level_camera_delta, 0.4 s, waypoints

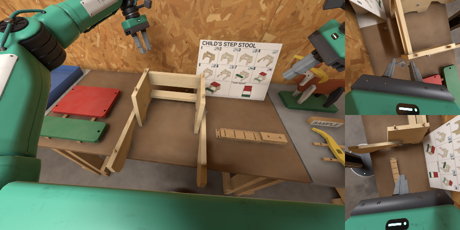R 342 212 325, -32 93 20, 15 -16 98, 0. L -130 266 623, 28 94 -20, -54 -1 -84, 39. Base. Camera 537, 0 77 63, 100 0 0

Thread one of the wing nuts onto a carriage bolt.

R501500500500500500500 L501499500500500500490 B506606552
